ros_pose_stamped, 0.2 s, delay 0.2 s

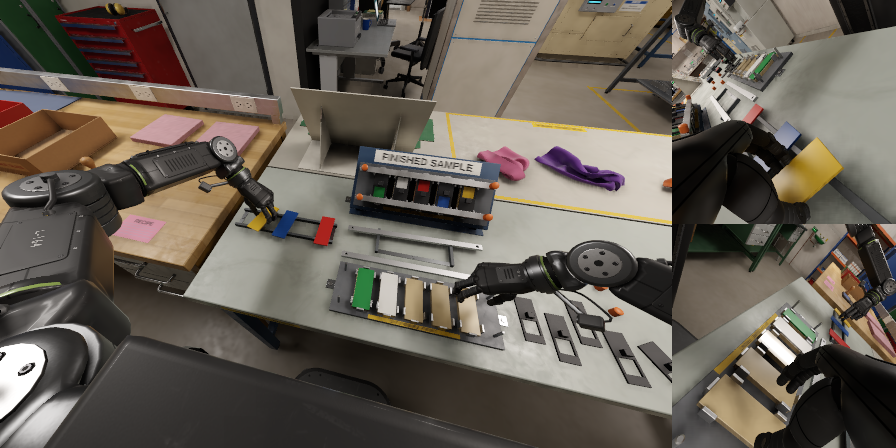R 360 -236 946, 0 1 -100, -1 100 1, 49, tips 13 9 105, 20 70 105, 5 71 106, -8 34 53, -18 33 48. L 497 321 911, 0 0 -100, 27 96 0, 35, tips 12 -14 104, 20 -62 105, 5 -62 105, -8 -34 51, -17 -33 46. Base. Camera 127 18 1425, 60 14 -79, 22 -97 0
right_pose: {position: {x: 0.3603, y: -0.2360, z: 0.9459}, orientation: {x: 0.006, y: -1.000, z: -0.004, w: 0.001}}
right_gripper: {position: 0.0491}
right_thumb: {thumb_x: 0.0127, thumb_y: 0.0085, thumb_z: 0.1046}
right_index: {index_x: 0.0199, index_y: 0.0698, index_z: 0.1053}
right_middle: {middle_x: 0.0051, middle_y: 0.0706, middle_z: 0.1056}
right_ring: {ring_x: -0.0084, ring_y: 0.0342, ring_z: 0.0533}
right_little: {little_x: -0.0178, little_y: 0.0327, little_z: 0.0481}
left_pose: {position: {x: 0.4973, y: 0.3215, z: 0.9109}, orientation: {x: 0.135, y: 0.991, z: -0.001, w: 0.000}}
left_gripper: {position: 0.0352}
left_thumb: {thumb_x: 0.0125, thumb_y: -0.0143, thumb_z: 0.1044}
left_index: {index_x: 0.0199, index_y: -0.0621, index_z: 0.1051}
left_middle: {middle_x: 0.0050, middle_y: -0.0620, middle_z: 0.1053}
left_ring: {ring_x: -0.0082, ring_y: -0.0338, ring_z: 0.0507}
left_little: {little_x: -0.0175, little_y: -0.0328, little_z: 0.0458}
base: {forward: 0.0000, left: 0.0000, turn_left: 0.000}

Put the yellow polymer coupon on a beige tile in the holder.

right_pose: {position: {x: 0.3771, y: -0.3623, z: 0.9638}, orientation: {x: 0.015, y: -1.000, z: 0.000, w: 0.000}}
right_gripper: {position: 0.0498}
right_thumb: {thumb_x: 0.0129, thumb_y: 0.0086, thumb_z: 0.1046}
right_index: {index_x: 0.0199, index_y: 0.0697, index_z: 0.1054}
right_middle: {middle_x: 0.0051, middle_y: 0.0708, middle_z: 0.1056}
right_ring: {ring_x: -0.0084, ring_y: 0.0341, ring_z: 0.0557}
right_little: {little_x: -0.0176, little_y: 0.0324, little_z: 0.0490}
left_pose: {position: {x: 0.4939, y: 0.2162, z: 0.9405}, orientation: {x: 0.112, y: 0.994, z: -0.015, w: 0.003}}
left_gripper: {position: 0.0204}
left_thumb: {thumb_x: 0.0136, thumb_y: -0.0301, thumb_z: 0.1015}
left_index: {index_x: 0.0191, index_y: -0.0549, index_z: 0.1038}
left_middle: {middle_x: 0.0047, middle_y: -0.0547, middle_z: 0.1032}
left_ring: {ring_x: -0.0082, ring_y: -0.0343, ring_z: 0.0482}
left_little: {little_x: -0.0173, little_y: -0.0328, little_z: 0.0441}
base: {forward: 0.0000, left: 0.0001, turn_left: 0.000}
